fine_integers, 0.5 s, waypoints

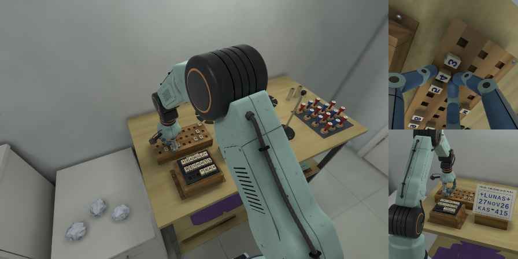R 557 63 74, 9 0 -100, 100 1 9, 18, tips 0 -36 146, 7 4 146, -7 4 146. Base. Camera 46 177 705, 63 -28 -73, -41 -91 0
55654,6269,7434,21648,21803,1015,1833,0,-3578,14637,705,368,14613,-687,361,14612,0,0,0

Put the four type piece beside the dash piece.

55449,6263,7330,21638,21802,1029,61,0,-3178,14637,305,168,14614,-387,161,14612,-22,-38,2
